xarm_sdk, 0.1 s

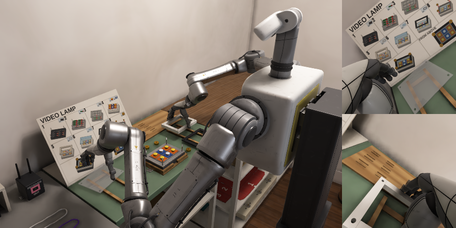R 619 -226 57, 1 0 -100, 100 -2 1, 104, tips 8 -13 131, 25 116 133, 6 115 133, -11 115 130. L 542 349 122, 0 0 -100, -100 0 0, 104, tips 8 20 127, 25 -123 129, 7 -122 130, -12 -123 125. Base. Camera -246 914 830, 56 -70 -45, -78 -63 1
right.set_servo_cartesian([618.7, -225.7, 57.3, 179.6, 0.2, 88.8])
right.set_gripper_position(850)
right.move_thumb(8.5, -12.8, 131.4)
right.move_index(24.7, 116.2, 133.1)
right.move_middle(6.4, 115.4, 133.1)
right.move_ring(-10.9, 115.1, 130.4)
left.set_servo_cartesian([541.8, 348.6, 122.5, 179.9, 0.0, -90.3])
left.set_gripper_position(850)
left.move_thumb(7.7, 20.2, 126.8)
left.move_index(25.3, -122.9, 128.6)
left.move_middle(6.8, -122.4, 129.8)
left.move_ring(-11.6, -123.5, 125.2)
base.move(0.0, 0.0, 0.0)

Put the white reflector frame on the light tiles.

right.set_servo_cartesian([602.8, -195.1, 94.7, 179.6, 0.2, 88.9])
right.set_gripper_position(796)
right.move_thumb(6.5, 5.4, 134.4)
right.move_index(23.9, 103.0, 136.4)
right.move_middle(6.3, 109.8, 133.8)
right.move_ring(-10.9, 110.5, 131.7)
left.set_servo_cartesian([541.6, 348.6, 122.6, 179.9, 0.0, -90.3])
left.move_thumb(7.2, 20.3, 126.7)
left.move_index(25.3, -123.9, 128.8)
left.move_middle(6.8, -122.0, 129.9)
left.move_ring(-11.5, -124.3, 124.8)
base.move(0.2, 0.0, 0.0)
